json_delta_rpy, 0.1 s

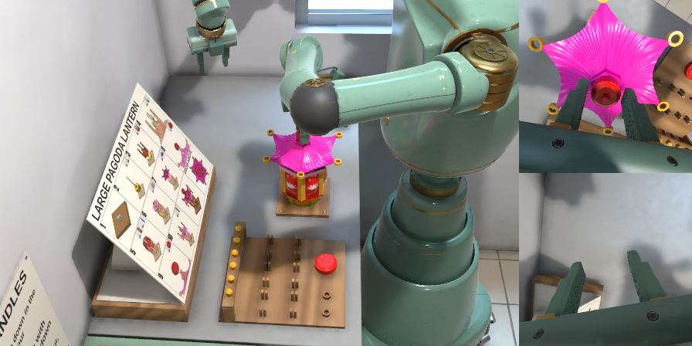R 538 -199 263, 6 -26 -96, -97 -22 0, 50. L 343 30 212, 0 0 -100, -7 100 0, 39. Base. Camera 475 1182 1220, -2 -72 -70, -100 7 -5

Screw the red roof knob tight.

{"left": {"grip": 0.24}}
